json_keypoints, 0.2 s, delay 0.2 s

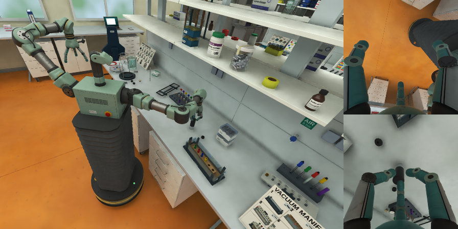R 141 -685 1068, 0 -4 -100, 40 92 -3, 26, tips 0 -21 146, 19 11 146, -18 10 147. L 319 319 1366, 0 0 -100, 0 -100 0, 142, tips 0 82 147, 71 -41 147, -71 -41 147. Base. Camera -842 -487 1903, 77 0 -64, 9 -99 11
{"right": {"points": [141.4, -680.4, 1187.9, 131.8, -705.8, 1068.7, 150.0, -663.5, 1067.2], "thumb": [0.0, -20.9, 146.4], "index": [18.6, 10.8, 146.3], "middle": [-18.0, 10.2, 146.5]}, "left": {"points": [319.7, 319.1, 1486.0, 319.6, 238.1, 1366.0, 319.4, 400.2, 1366.0], "thumb": [0.0, 82.0, 146.6], "index": [71.1, -41.0, 146.5], "middle": [-71.1, -41.0, 146.5]}, "base": [0.0, 0.0, 0.000]}

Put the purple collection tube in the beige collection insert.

{"right": {"points": [267.2, -641.9, 1188.0, 264.2, -667.8, 1068.6, 270.3, -621.9, 1067.5], "thumb": [0.0, -21.1, 146.5], "index": [18.2, 10.2, 146.4], "middle": [-18.0, 10.1, 146.2]}, "left": {"points": [319.8, 319.1, 1485.8, 319.7, 238.0, 1365.8, 319.6, 400.1, 1365.8]}}
